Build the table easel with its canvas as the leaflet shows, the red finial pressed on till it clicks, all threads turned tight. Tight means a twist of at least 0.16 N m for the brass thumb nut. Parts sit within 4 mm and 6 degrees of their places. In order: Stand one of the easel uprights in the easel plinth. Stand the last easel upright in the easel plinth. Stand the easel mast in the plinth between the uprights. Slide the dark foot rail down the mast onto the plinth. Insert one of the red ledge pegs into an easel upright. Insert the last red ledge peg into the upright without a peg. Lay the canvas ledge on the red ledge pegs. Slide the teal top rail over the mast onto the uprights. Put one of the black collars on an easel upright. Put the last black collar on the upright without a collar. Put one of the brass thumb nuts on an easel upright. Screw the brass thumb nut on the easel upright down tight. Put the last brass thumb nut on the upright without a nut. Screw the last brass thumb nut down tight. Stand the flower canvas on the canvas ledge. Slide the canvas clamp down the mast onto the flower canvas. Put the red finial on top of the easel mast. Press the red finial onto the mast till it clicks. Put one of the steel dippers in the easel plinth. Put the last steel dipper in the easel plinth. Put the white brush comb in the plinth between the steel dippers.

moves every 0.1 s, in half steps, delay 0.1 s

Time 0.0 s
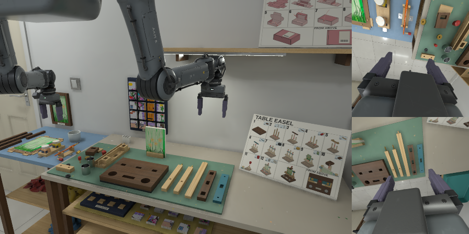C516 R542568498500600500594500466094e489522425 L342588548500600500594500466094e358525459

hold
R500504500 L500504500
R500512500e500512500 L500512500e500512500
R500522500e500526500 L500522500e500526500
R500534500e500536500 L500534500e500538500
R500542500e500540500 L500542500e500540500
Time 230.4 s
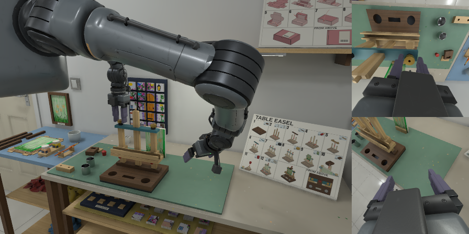C516 R524598460471568568592500539094e525508352 L438582517500600500408500539038e378484548

L500500500500396500500
L500500500501396499500e496506501
Re500500500 L500502500500396500500e500498500
Re500502500 L500500500500396500500e504490499
L500498500500396500500
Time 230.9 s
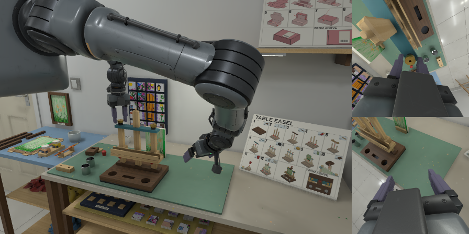C516 R524598460471568568592500539094e525508352 L438582517500600500417500444038e378484548

L500500500500396500500
Re500500500 L500502500500394500500e501498499
L500500500500402500500e504486499
L500498500500440500500
hold
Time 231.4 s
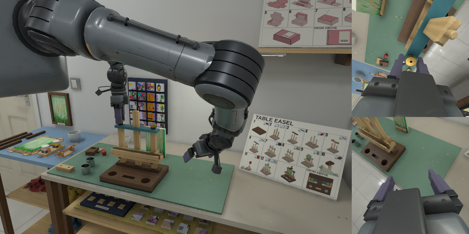C516 R524598460471568568592500539094e525508352 L438582517500600500501500400038e378484548

hold
L500500500500500500483
hold
hold
hold
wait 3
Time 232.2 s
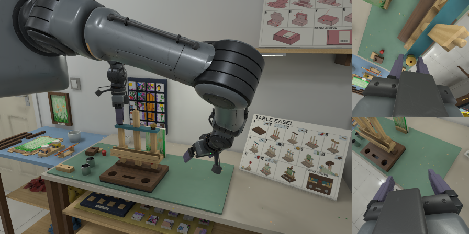C516 R524598460471568568592500539094e525508352 L438582517500600500510500401034e378484548

hold
L500500500500508500500
L500500500500544500500
L500500500500584500490e504486499
L500500500500602500500
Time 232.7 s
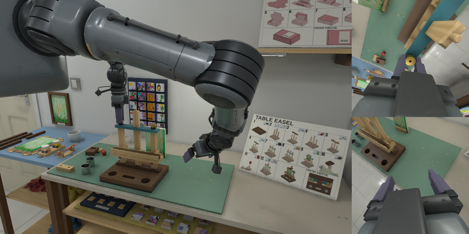C516 R524598460471568568592500539094e525508352 L438582517500600500496500400027e378484548

L500500500500604500500e510478496
L500500500500604500500
L500500500499606501500
L500500500500606500500
L500500500500604500500e506480497
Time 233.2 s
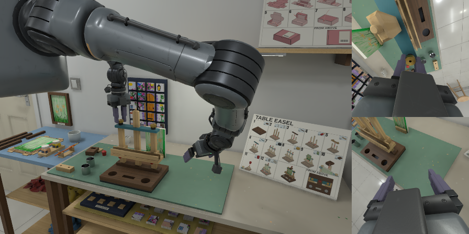C516 R524598460471568568592500539094e525508352 L438582517500600500414500449027e380479547

L500500500500604500500
L499500499500604500500
L497500500501604501500e511480494
L497500500501606501500
L499500501500606500500
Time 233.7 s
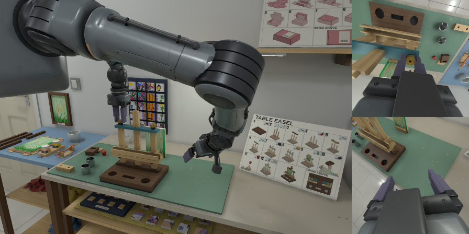C516 R524598460471568568592500539094e525508352 L438582517501600500411500545027e382474546

L497500500500604500500e501500499
L497500500501604501500
L497500503501604501500e500496500
L497500503500604503500e497506503
L497500503501604501500
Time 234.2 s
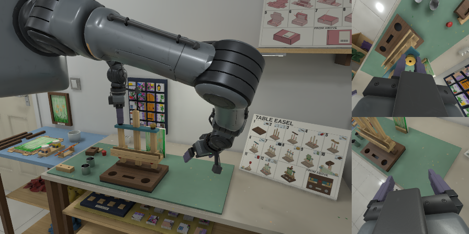C516 R524598460471568568592500539094e525508352 L438582517501600500491500600027e383472546

L499500501500606500500
L499500501500606500500e500504500
L499500501501604501500
L499498501500604500500e503494497
L499498501500604500500e496506501
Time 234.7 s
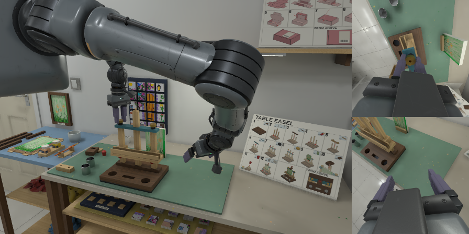C516 R524598460471568568592500539094e525508352 L438582517500600500579500561027e383472546

L499498501500606500500
L499498501500606500500
L499498501500596500500
L500498500501560501500
hold
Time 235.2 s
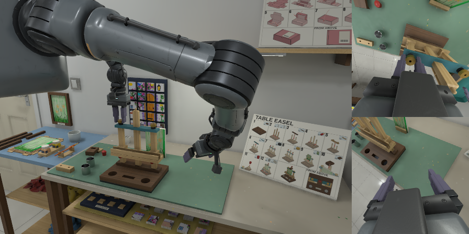C516 R524598460471568568592500539094e525508352 L438582517501600500595499468027e383471545

hold
L499498501500500500500
hold
hold
L499498501500500500511
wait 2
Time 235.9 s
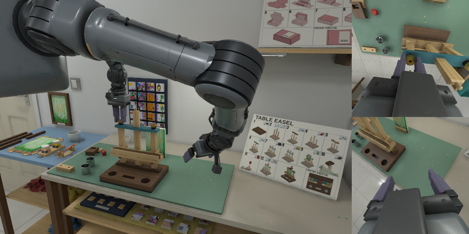C516 R524598460471568568592500539094e525508352 L438582517500600500591500459027e384470545

hold
hold
hold
hold
hold
L500500500500494500500
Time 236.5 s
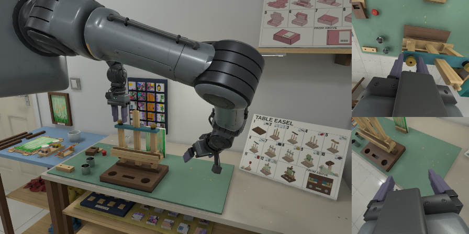C516 R524598460471568568592500539094e525508352 L438582517500600500591500459038e384470545

L500500500500456500500
L500502500500416500500
L500502500500398500500
L500500500500394500500e493514504
L500500500500394500500
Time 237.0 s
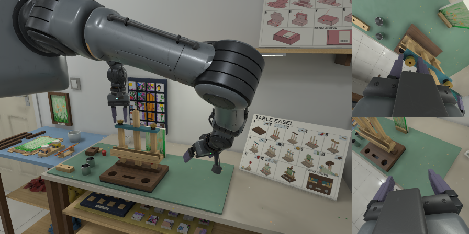C516 R524598460471568568592500539094e525508352 L438582517500600500598500522038e382474546

L500500500500396500500
L500500500500396500500
L500500500500396500500
L500500500500396500500e494510503
L500500500500396500500
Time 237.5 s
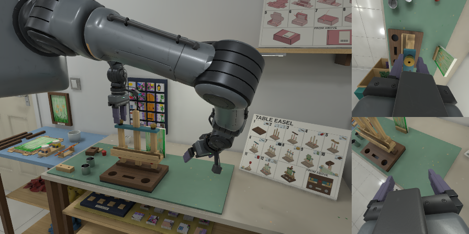C516 R524598460471568568592500539094e525508352 L438582517500600500534500594038e380479547

L500502500500396500500
L500502500500394500500
L500500500501394501500
L500500500501396501500e499512501
L500500500501396499500
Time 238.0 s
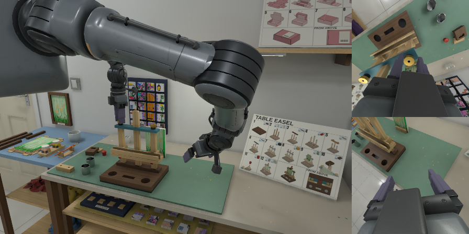C516 R524598460471568568592500539094e525508352 L438582517500600500439500579038e379483548

L500500500500396500500
Re500498500 L500500500500396500500e504492499
L500500500500394500500
L500500500500396500500e499500501
L499502499500396500500
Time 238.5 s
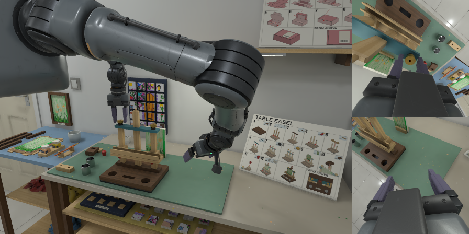C516 R524598460471568568592500539094e525508352 L438582517500600500400500490038e378484548

Re500502500 L501500499500396500500e503494500
L500500500500396500500
L501498501500396500500e499502501
L500500500500394500500e499502501
Re500502500 L500502500500394500500e504492499
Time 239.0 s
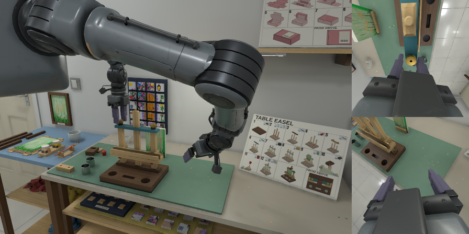C516 R524598460471568568592500539094e525508352 L438582517500600500455500411038e378485548

L499502499500402500500
L500498500500440500500
L500500500
L501500501500498500500
L500500500500500500483
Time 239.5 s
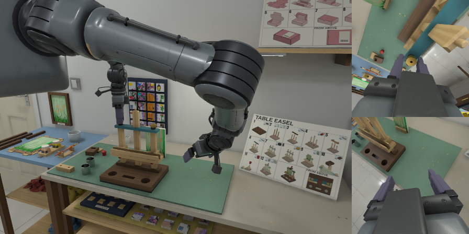C516 R524598460471568568592500539094e525508352 L438582517500600500511500401038e378485548

hold
hold
hold
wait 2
L500500500500508500500
L500500500500546500500e504490499
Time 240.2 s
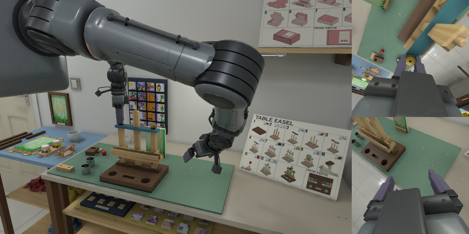C516 R524598460471568568592500539094e525508352 L438582517500600500511500401025e378485548

L500500500500584500493
L500500500500600500504e508480497
L500500500500604500500
L500500500500606500500
L500500500500606500500
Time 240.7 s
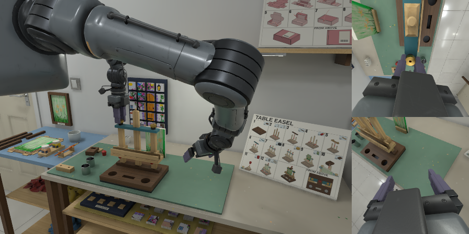C516 R524598460471568568592500539094e525508353 L438582517501600500441501419025e379481548

L500500500500604500500e511478494
L500500500500604503500
L499500499501604501500
L497500500500606500500
L499500501499606501500e507480496
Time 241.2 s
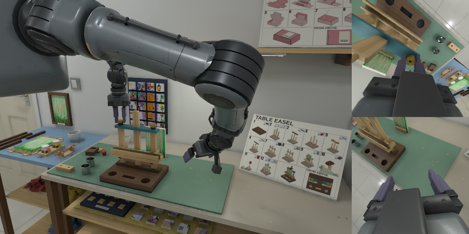C516 R524598460471568568592500539094e525508352 L438582517501600500400501507025e381477547

L499500501500604500500
L497500500501604501500
L497500500501604501500
L497500500501606501500e499500501
L499500501501606501500
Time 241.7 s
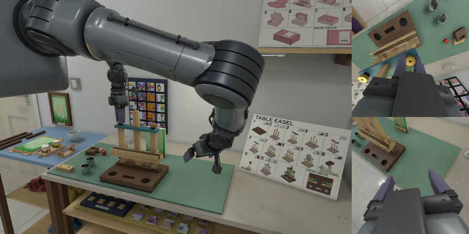C516 R524598460471568568592500539094e525508352 L438582517501600500453500588025e383472546

L497500503501604501500e499500501
L497500503501604501500
L497498503501604501500
L497498503501606501500e500502500
L499498501500606500500e494510503
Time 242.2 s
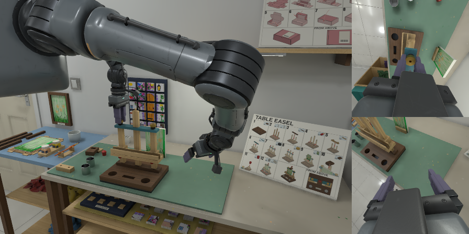C516 R524598460471568568592500539094e525508352 L438582517500600500549500587025e384472546

L500500500500600500500
L500500500500562500490
L500500500500522500490
L500500500500504500490
hold
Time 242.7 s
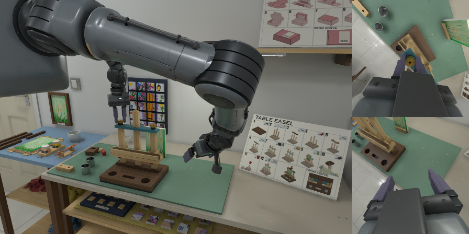C516 R524598460471568568592500539094e525508352 L438582517500600500593500538027e383472546

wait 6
L501500499
hold
hold
L501500499500526500500
L501500499500546500500
L500500500500534500500
hold
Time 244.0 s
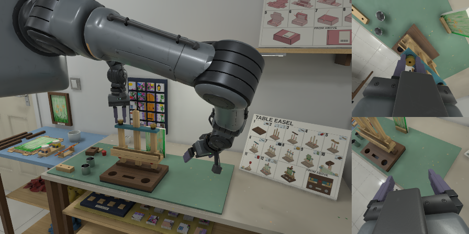C516 R524598460471568568592500539094e525508352 L438582517500600500598500521026e384471545

L499500501500502500504
hold
hold
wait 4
L500500500500502500515
hold
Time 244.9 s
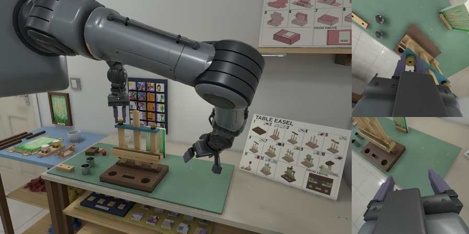C516 R524598460471568568592500539094e525508352 L438582517500600500599500516032e384471545

hold
hold
L500500500
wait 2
L500480500
L500462500
L500454500
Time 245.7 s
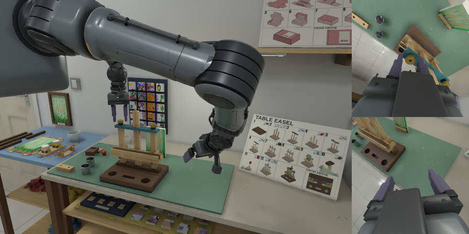C516 R524598460471568568592500539094e525508352 L438579517501600500599499515040e383470545

L500458500
L500474500
hold
hold
hold
B496498500
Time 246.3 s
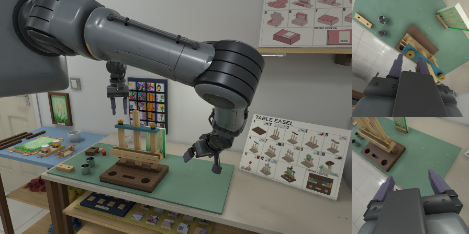C516 R524598460471568568592500539094e525508352 L438572517500600500599499515040e381465545

B485492500
B472486500
B465483500
B469485500
B481491500
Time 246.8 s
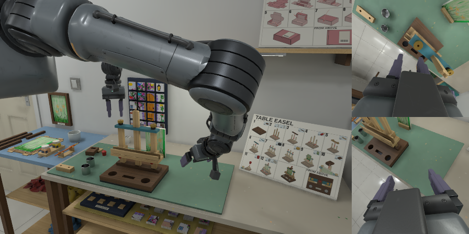C516 R520598449471568568592500539094e521508341 L434572506500600500599500515040e377465534

hold
hold
hold
hold
hold
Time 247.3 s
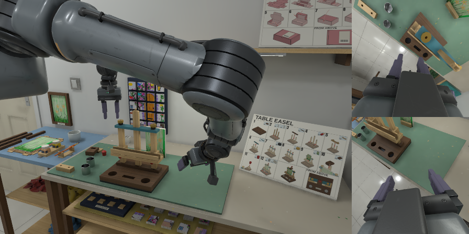C516 R518598444471568568592500539094e519508336 L433572501500600500599499515040e375465529

hold
L513500521499490499496
L524500544496480496500
L534500562494472494500
L539500571493466496500
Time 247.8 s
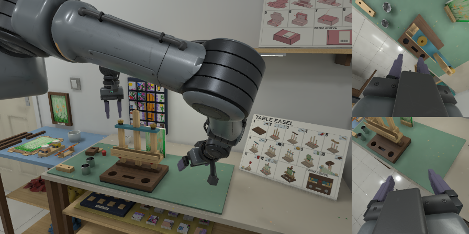C516 R518598444471568568592500539094e519508336 L436572506502600499597498523040e374466530

L542502574492466494500
L544506575493466493500
L542514574494464494500
L541520572494464494500
L539526568494466494500
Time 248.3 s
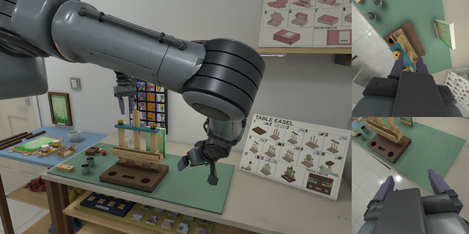C516 R518598444471568568592500539094e519508336 L447574526508599493584497554036e375472531

L536530562494466491500
L535536561494466491500
L534542562494464494500
L536546562494464494500
L535546561494466494500
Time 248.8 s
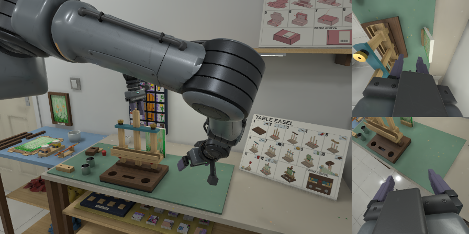C516 R518598444471568568592500539094e519508336 L458583544517598491561497579036e381482530

L532542555494470494500
L528536548496474493500
L520526534499480496500
L511516520499488499500
L507510513499494499500
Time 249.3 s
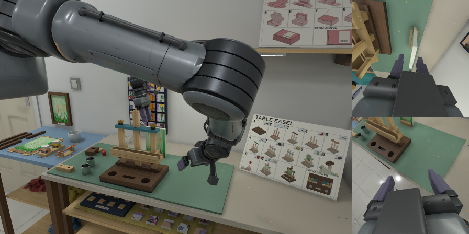C516 R518598444472568568592500539094e519508336 L466594558524597491538499593036e392494525

L504506510500496497500
hold
hold
hold
hold
hold
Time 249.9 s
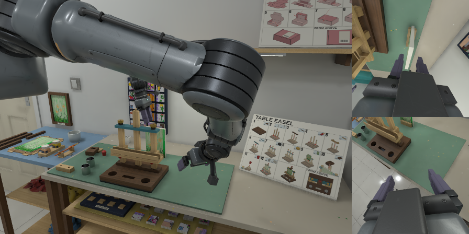C516 R518598444471568568592500539094e519508336 L467595560525596491535499594036e394496524

L504526499
L506550497
L507558493
L507548499
L503528500
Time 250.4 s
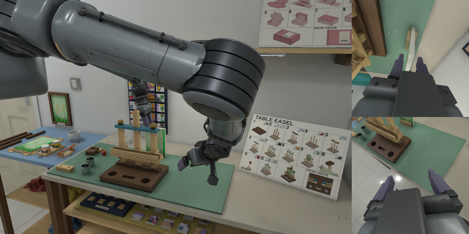C516 R518598444471568568592500539094e519508336 L468605559525596491535500594036e398503520

hold
L500500503
L501500501501500501464
hold
hold
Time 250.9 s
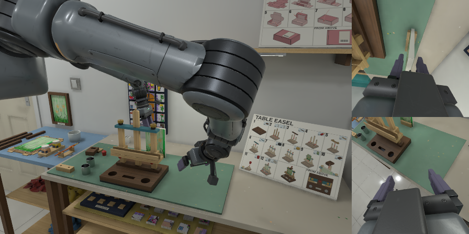C516 R518598444471568568592500539094e519508336 L468607559525597492535499594036e400506518

L499500501
hold
hold
hold
hold
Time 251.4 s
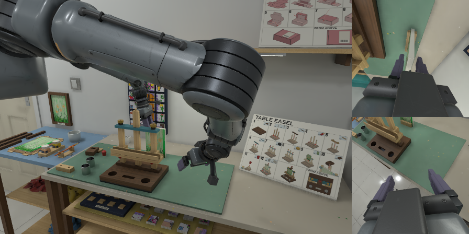C516 R518598444471568568592500539094e519508336 L468607559525597492535499594027e401506517

hold
hold
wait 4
L501500501
hold
hold
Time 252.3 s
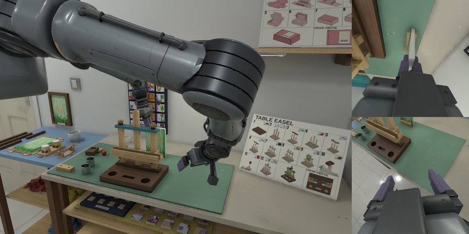C516 R518598444471568568592500539094e519508336 L468607559524597491535500594013e401506517

L501476501
L499450501
L490438504
L479442504
L449458505
